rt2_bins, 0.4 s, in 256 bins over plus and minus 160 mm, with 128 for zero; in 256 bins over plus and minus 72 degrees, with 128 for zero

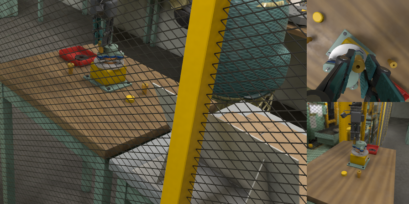R 721 -153 178, 0 1 -100, 31 -95 0, 21. Camera 1785 897 726, -71 -53 -46, -64 76 12

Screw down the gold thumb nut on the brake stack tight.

0 128 128 128 129 128 36 255
